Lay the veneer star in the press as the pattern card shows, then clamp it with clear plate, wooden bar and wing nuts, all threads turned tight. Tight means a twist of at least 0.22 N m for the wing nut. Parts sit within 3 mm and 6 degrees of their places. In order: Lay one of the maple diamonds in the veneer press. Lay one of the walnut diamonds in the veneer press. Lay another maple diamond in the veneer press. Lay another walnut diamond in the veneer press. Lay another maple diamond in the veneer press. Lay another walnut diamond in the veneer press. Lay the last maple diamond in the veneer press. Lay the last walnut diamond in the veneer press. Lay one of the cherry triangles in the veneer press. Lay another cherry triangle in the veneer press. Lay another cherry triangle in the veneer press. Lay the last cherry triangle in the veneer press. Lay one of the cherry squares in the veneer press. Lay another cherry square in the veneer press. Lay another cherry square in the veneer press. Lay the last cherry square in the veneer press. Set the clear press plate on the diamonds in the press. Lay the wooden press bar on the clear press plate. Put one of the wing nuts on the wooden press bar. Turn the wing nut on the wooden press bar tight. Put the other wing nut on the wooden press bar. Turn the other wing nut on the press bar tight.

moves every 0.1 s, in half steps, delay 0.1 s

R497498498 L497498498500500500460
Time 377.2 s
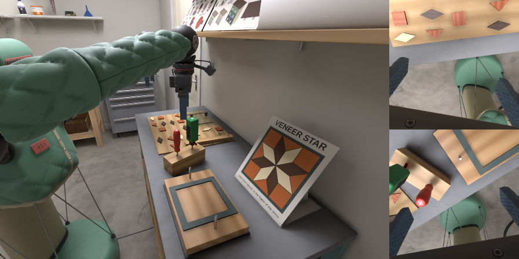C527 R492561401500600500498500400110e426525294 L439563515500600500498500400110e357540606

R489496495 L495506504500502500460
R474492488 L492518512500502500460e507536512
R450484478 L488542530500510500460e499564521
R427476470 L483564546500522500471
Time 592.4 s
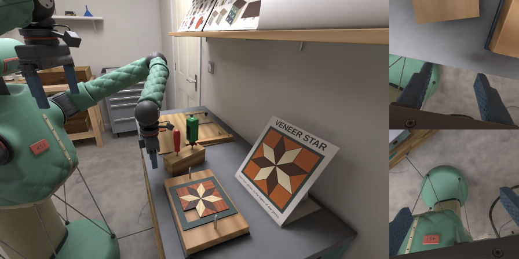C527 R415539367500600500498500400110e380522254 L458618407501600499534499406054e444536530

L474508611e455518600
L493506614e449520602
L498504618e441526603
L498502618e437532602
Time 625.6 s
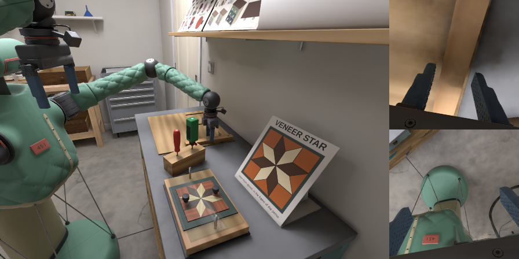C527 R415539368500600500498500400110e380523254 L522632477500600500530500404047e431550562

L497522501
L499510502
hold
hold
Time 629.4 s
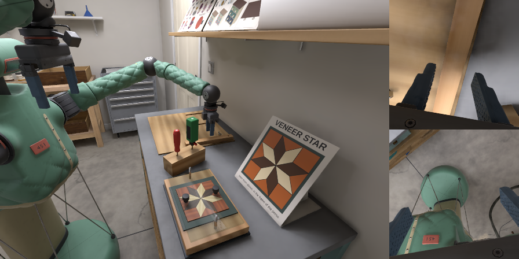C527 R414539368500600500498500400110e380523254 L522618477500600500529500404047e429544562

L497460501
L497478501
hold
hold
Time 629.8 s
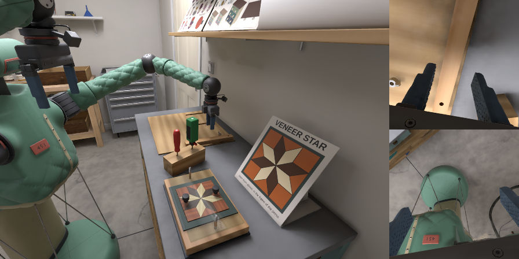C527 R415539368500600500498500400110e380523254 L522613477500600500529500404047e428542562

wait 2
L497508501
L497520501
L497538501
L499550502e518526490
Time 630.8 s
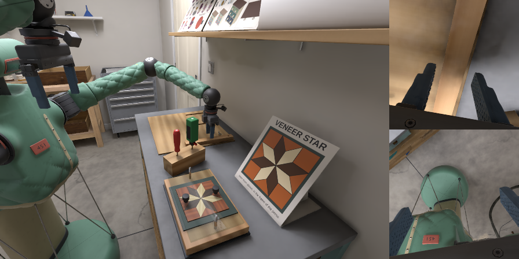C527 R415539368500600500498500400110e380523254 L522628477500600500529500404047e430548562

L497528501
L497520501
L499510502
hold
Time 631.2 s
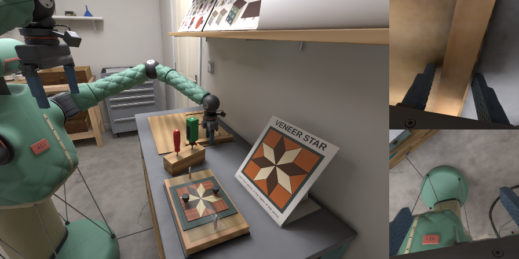C527 R415539368500600500498500400110e380523254 L522635477500600500529500404047e431551562

hold
L498496499
hold
hold
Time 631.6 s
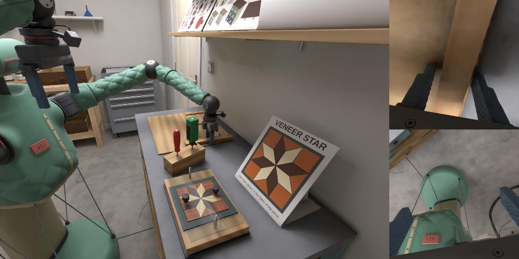C527 R414539368500600500498500400110e380523254 L522635477500600500529500404047e432551562

L497486501
L497470501
L497446501e501482491
L497428501e499474490
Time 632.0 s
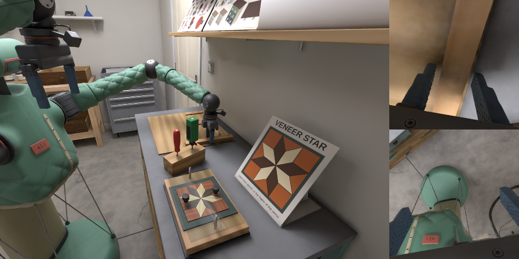C527 R415539368500600500498500400110e380523254 L522632477500600500529500404047e431550562

L497418501e499476490
L497424501e500478488
L499440502
L499460502
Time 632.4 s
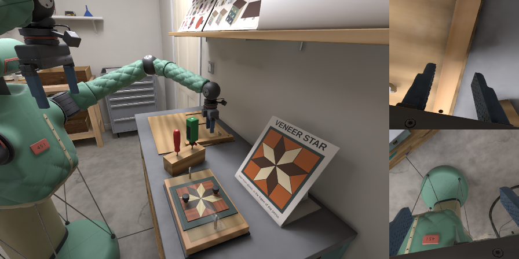C527 R414539368500600500498500400110e380523254 L522616477500600500529500404047e429544562

L497480501
hold
hold
hold
L497506501
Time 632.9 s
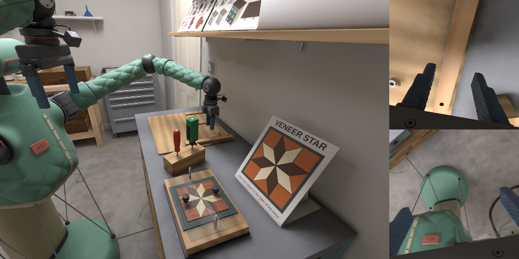C527 R415539368500600500498500400110e380523254 L522613477500600500529500404047e428542562

L497518501
L499538502
L500552500e518526490
L500562500e519528489
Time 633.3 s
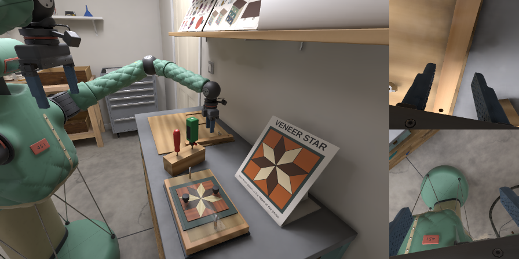C527 R414539368500600500498500400110e380523254 L522619477500600500529500404047e429544562

L497562501e519528489
L497550501
L497538501
L497530501
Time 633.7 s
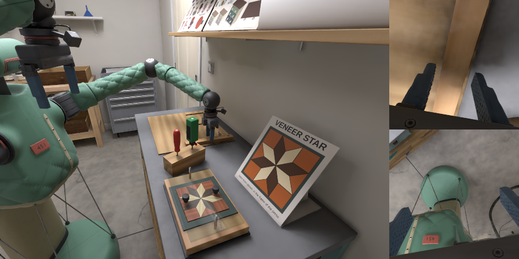C527 R415539368500600500498500400110e380523254 L522631477500600500529500404047e431548562

L499522502
L499510502
hold
hold
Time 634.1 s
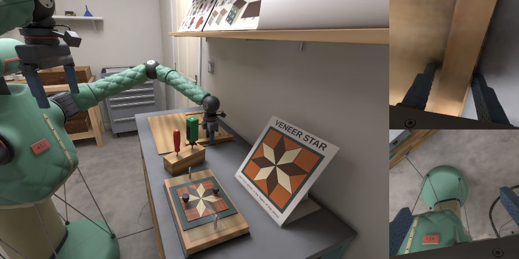C527 R414539368500600500498500400110e380523254 L522635477500600500529500404047e432551562

hold
L498496499500500500460
L498498499500500500460
L497498501500500500460
L497498501500500500469
hold
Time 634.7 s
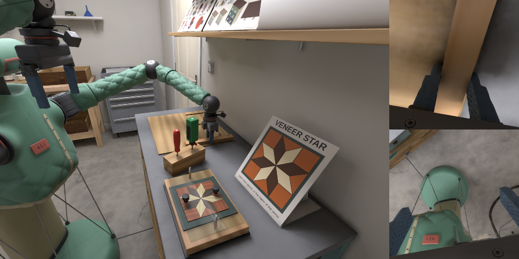C527 R415539368500600500498500400110e380523254 L522635477500600500529500404032e432551562

hold
L497492501
L497482501
L499462502500504500500
L499440502500512500500e501482491
L497420501500522500500e498476492
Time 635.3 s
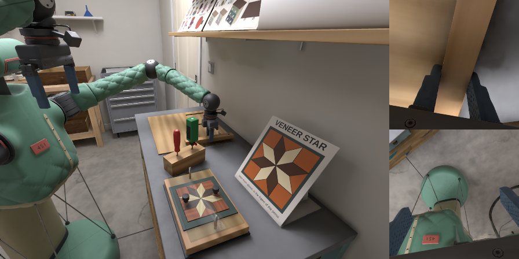C527 R415539368500600500498500400110e380523254 L522629477500600500526500403032e431549562

L495410497500532500500e497472491
L492406497500538500500
L491404496500538500500
L483410489500538500500e499478490
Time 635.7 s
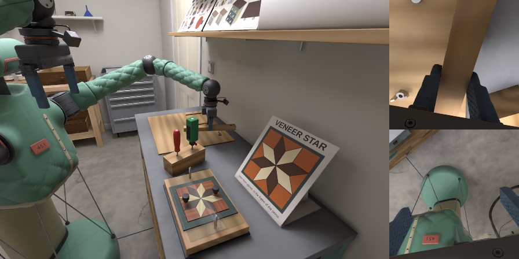C527 R414539368500600500498500400110e380523254 L521613477500600500504500400032e429544562

L470422476500538500500e499474487
L469434456500538500500
L480450435500538500500
L498468418500538500500
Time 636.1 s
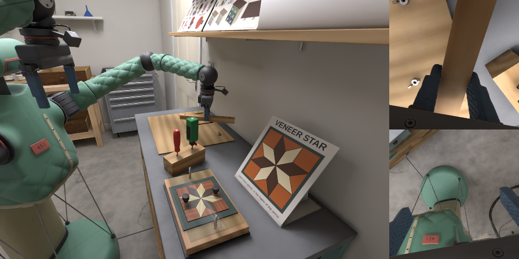C527 R414539368500600500497500400110e380523254 L516597470500600500476500403032e427538561

L516478413500538500500e549494427
L525484416500538500500e551496421
L531486418501538498500e553504418
L534490422501538498500e551512416
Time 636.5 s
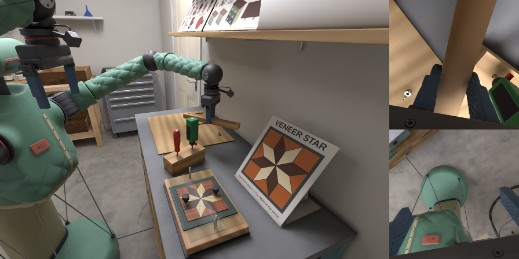C527 R415539368500600500498500400110e380523254 L520594452499600500450500413032e435536548

L536490421498538499500e551514414
L539492421498538499500e550520411
L541494422498538499500e548518407
L536498421501538498500e544520405
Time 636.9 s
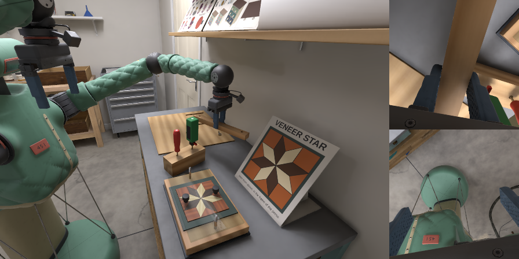C527 R415539368500600500498500400110e380523254 L529592435500600500428500431032e444537532

L529498418501538498500e539520406
L520498413499538497500e536524407
L511500412498538499500e531522408
L500502415500530500500e526518412
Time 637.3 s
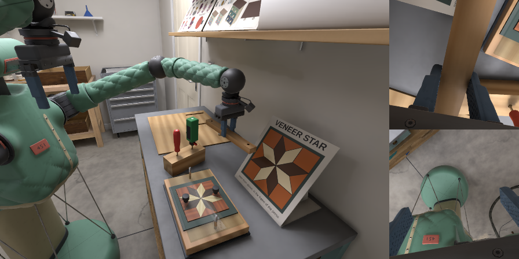C527 R415539367500600500498500400110e380523254 L535593414500600500410500457032e452540510

L490504413500520500500e521516416
L476506411498510499500e518516424
L465508411e515514429
L456508417e510512440
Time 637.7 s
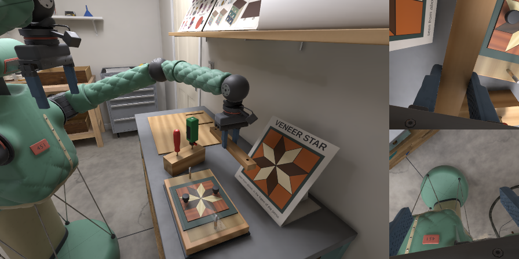C527 R415539367500600500498500400110e380522254 L532595397500600500406500466032e454541500

L445510422e510512444
L438512430e507510452
L433512434500500500500e505506456
L430518439e505508458
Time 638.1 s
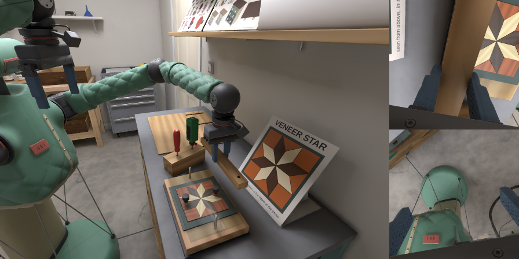C527 R415539367500600500498500400110e380522254 L521598381500600500406500465032e455540491

L431528441e506514461
L442540453
L459550467
L475548484
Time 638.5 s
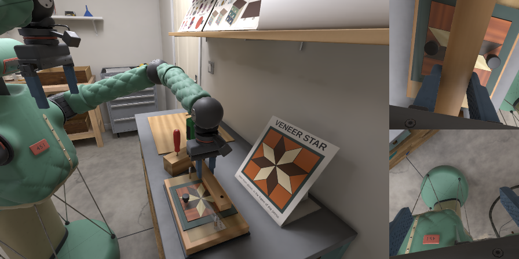C527 R414539367500600500498500400110e381522254 L508607369500600500406500466032e456542485

L487538494
L494520501
hold
hold
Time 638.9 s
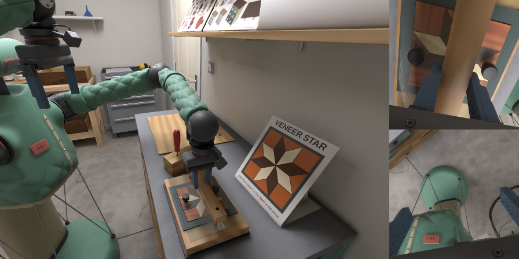C527 R415539368500600500498500400110e381522254 L507613368500600500406500465032e457545484

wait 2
L499496502
hold
L498496503
hold
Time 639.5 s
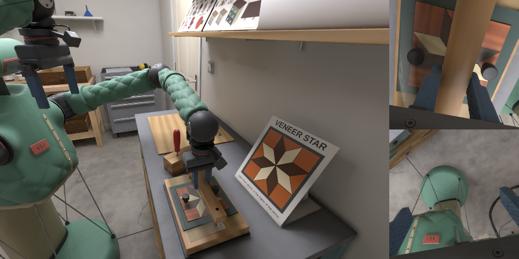C527 R415539368500600500498500400110e381522254 L507613368500600500406500466032e457545484

hold
hold
L499498502e501506487
L499502502
L498504503
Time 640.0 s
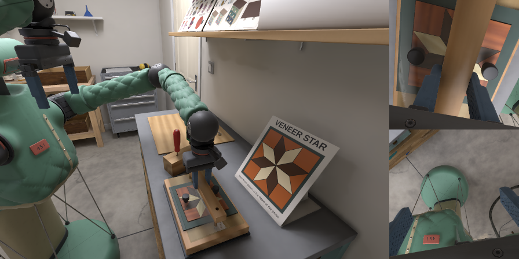C527 R415539368500600500498500400110e380522254 L507613368500600500406500466032e457545484

L498506503
L498508503
L499510502
hold
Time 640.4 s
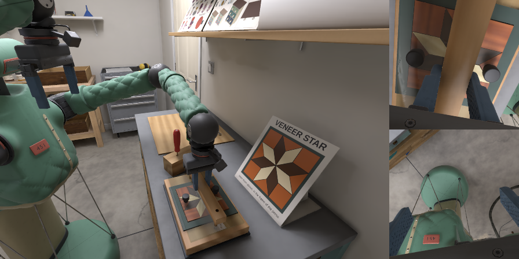C527 R415539368500600500498500400110e381522254 L507615368500600500406500466032e457546484

hold
L498496503
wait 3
L497506501
L497516501
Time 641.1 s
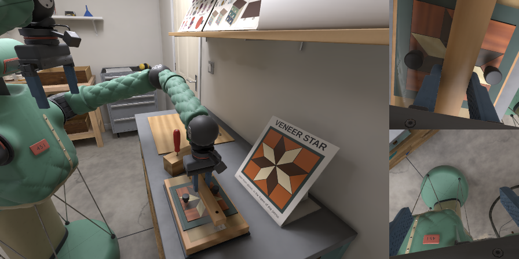C527 R415539368500600500498500400110e381522254 L507616368500600500406500466032e457546484

L498522503
L498522503
L498522503e506518487
L499520502
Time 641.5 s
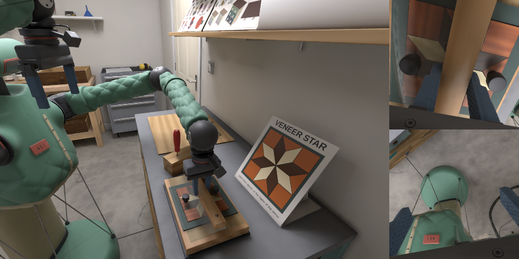C527 R415539368500600500498500400110e381522254 L507621368500600500406500466032e458549485

L497514501
L499516502
hold
hold
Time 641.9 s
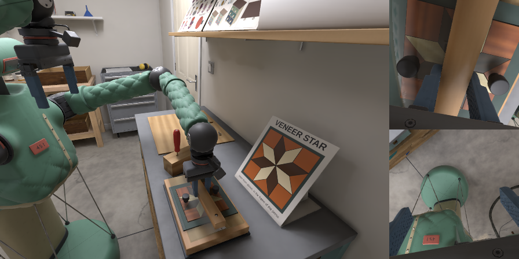C527 R414539368500600500498500400110e381522254 L507622368500600499406500466032e458549484

L497506501
L496496502
L496494502
hold
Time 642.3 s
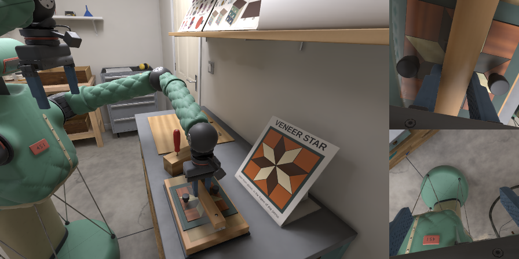C527 R415539367500600500498500400110e381522254 L507622368500600500406500466032e458549484

L497496501
L497500501
L497504501
L497508501
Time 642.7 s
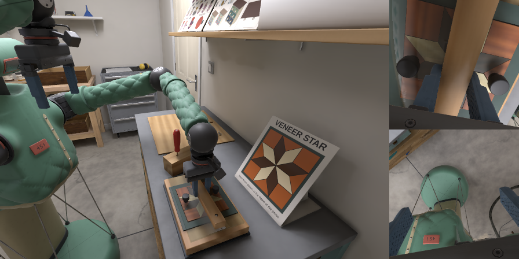C527 R414539368500600500498500400110e380522254 L507622368500600500406500466032e458549484

L496512502
L496516502
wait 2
L497506501
L496496502
L496490502502500501500
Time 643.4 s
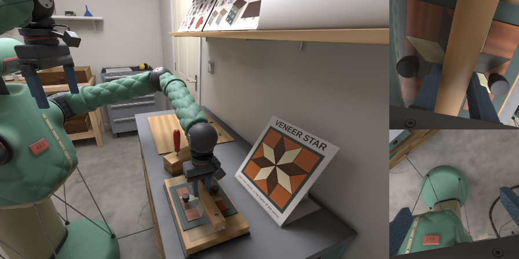C527 R414539368500600500498500400110e381522254 L507622368500600500406500466032e458550484

L496486502504500500500e500498478
L494484501506500502500e499496471
L494482501506500502500
L496490502503500502500
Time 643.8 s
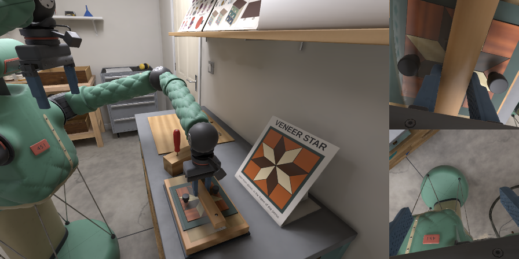C527 R415539367500600500497500400110e380522254 L506621368499600502406500466032e458548483

L499496502502500501500
hold
hold
L498498503
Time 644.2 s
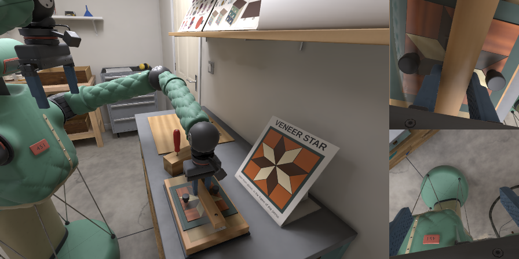C527 R415539368500600500498500400110e381522254 L506620368498600504406500466032e458548482

L498502503
L498506503
L496508502502500501500
L496510502503500502500
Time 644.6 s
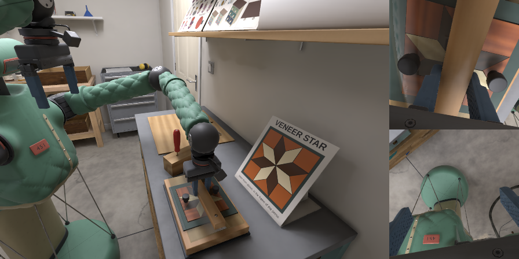C527 R414539368500600500498500400110e381522254 L506621368499600504406500466032e458548482

L497510501
L499508502503500499500
L498506503
hold
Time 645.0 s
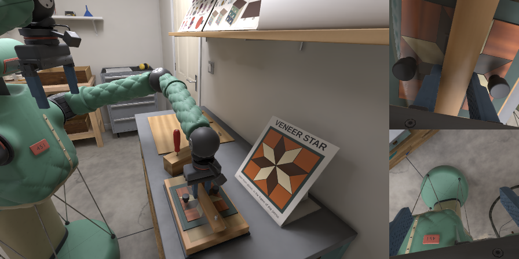C527 R415539367500600500497500400110e381522254 L506624368498600506406500466032e458550480

hold
hold
L499498502500500500513
hold
hold
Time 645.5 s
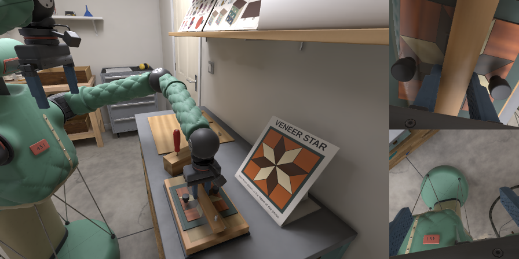C527 R414539368500600500498500400110e381522254 L506625368498600507406500466032e458550480

hold
L499488502494500498500
L498472499489500495500
L505452508487500494500e498490518
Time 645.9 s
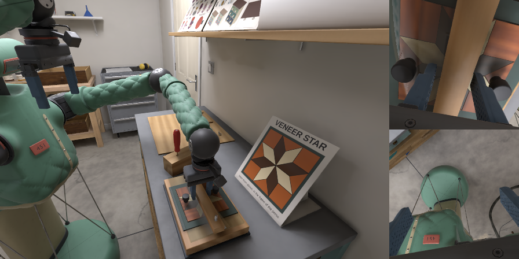C527 R415539367500600500498500400110e381522254 L506624368498600506406500466045e458550481

L513432520e494478513
L532428542
L550448563
L562472578
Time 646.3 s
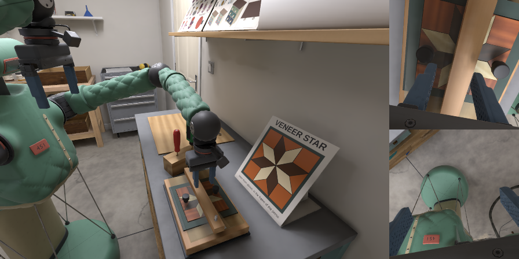C527 R414539368500600500498500400110e381522254 L510612372501600500406501466045e457544487

L565486587e502516534
L562492589e502516534
L558492592e501516536
L552496597e500518540
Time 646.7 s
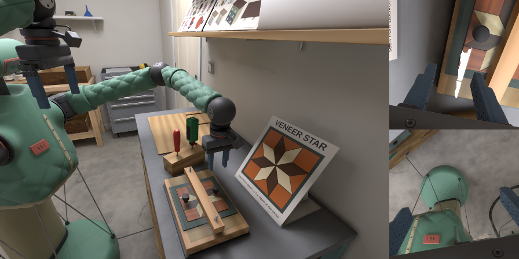C527 R415539368500600500498500400110e381522254 L523609389500600500406500466045e456545497

L545498600e498518544
L537500602e496516547
L527504605e493518555
L515508607500498500500e489516562
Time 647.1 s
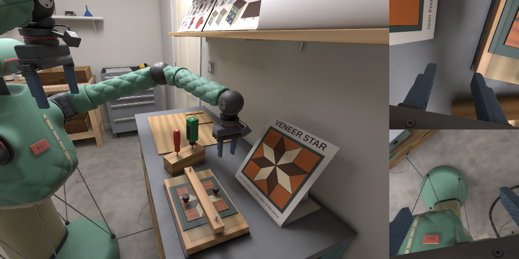C527 R414539368500600500498500400110e380522254 L534609409500600500406500466045e455547509

L499512606500496500500
L485512605500496500500
L472514603500496500500e475516579
L460514603500496500500e469510582
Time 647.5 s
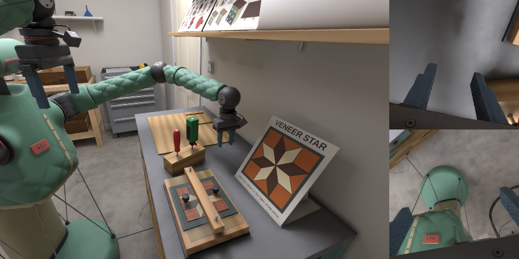C527 R415539368500600500498500400110e380522254 L535612431500600500407500464045e450549527

L453512598500496500500e463508583
L447512597500496500500e462512582
L444512595502496501500e458514580
L441510593502496501500e454514580
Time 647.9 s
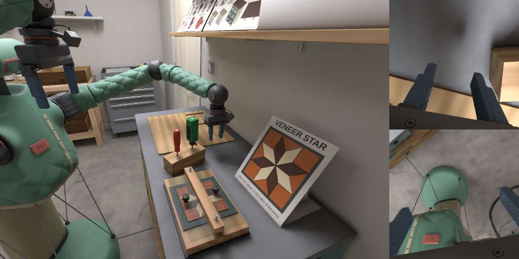C527 R414539368500600500498500400110e380523254 L526615452501600500408501461045e441549547

L439508587e450514577
L434508588499498502500e449518576
L433510586e445520574
L431508586e438516574
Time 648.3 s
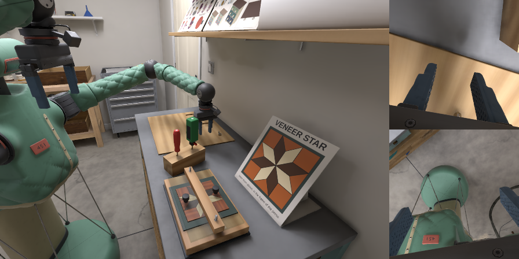C527 R414539368500600500498500400110e380523254 L513618470501600500409501459045e429551565

L430508583
L429514581
L434524574
L449530557
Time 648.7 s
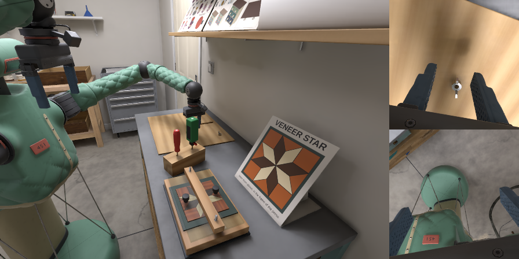C527 R414539368500600500498500400110e380523254 L499620488501600500409500459045e414555582

L470532533e480516520
L486524515
L495510504
hold
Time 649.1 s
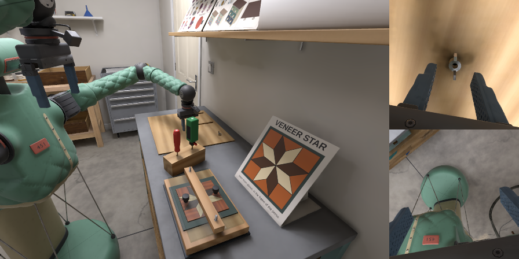C527 R415539368500600500497500400110e380523254 L492627497500600500409500459045e406558589

hold
hold
hold
L497496498
L498496496
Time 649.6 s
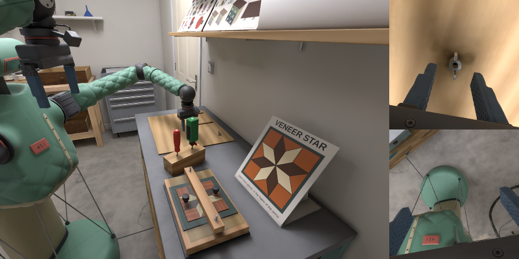C527 R414539368500600500498500400110e380523254 L492627497500600500409500459045e406559589

L498496496
hold
hold
L498506499500490500488
